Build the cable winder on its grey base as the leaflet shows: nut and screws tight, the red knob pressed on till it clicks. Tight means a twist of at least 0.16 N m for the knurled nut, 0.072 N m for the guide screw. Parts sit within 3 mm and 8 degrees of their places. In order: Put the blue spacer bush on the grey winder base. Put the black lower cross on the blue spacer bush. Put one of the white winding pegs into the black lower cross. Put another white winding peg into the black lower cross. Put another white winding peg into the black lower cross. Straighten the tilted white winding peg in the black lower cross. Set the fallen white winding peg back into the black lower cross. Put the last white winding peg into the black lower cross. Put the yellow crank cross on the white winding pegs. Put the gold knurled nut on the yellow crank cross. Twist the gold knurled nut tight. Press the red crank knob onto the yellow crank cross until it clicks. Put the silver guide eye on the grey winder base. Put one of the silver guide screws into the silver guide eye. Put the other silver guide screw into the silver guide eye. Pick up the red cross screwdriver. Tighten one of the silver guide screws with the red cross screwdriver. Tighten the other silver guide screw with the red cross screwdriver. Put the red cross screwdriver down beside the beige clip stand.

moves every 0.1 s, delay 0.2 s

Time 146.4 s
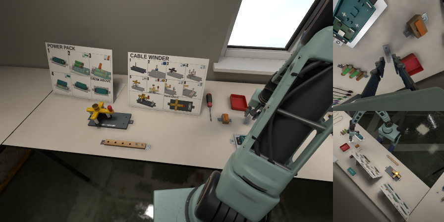C549 R609645363519595527418500558028e558514297

R500500500500500500472
R500501500
hold
hold
hold
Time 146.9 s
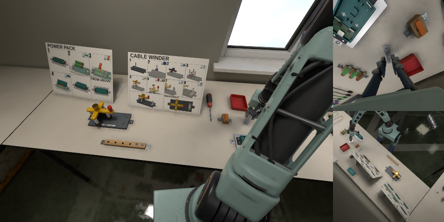C549 R610645363519594527418500558014e558514298

hold
hold
hold
R498488500500499500500
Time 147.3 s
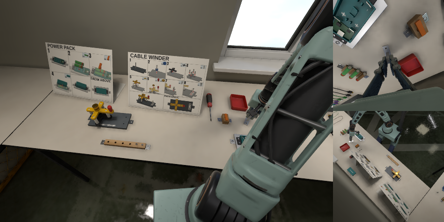C549 R610645363519594527418500558009e558514298

R493476500500498500500
R480467499499496500500
R468466498498495500500
R459469498499495500500
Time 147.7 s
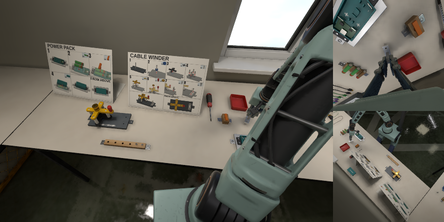C549 R608640363518594527417500556009e556512295

R454476498499495501500
R451481499499494501500
R448485499499494501500
R447489499499495501500
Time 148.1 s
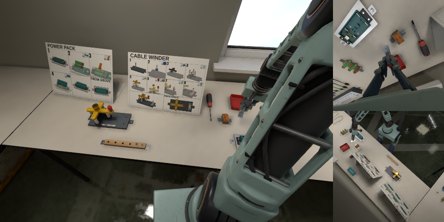C549 R592627362516595527413501550009e544505284

R447493499499495501500
R447496500500495501500
R447498500500495501500
R447501500500495501500
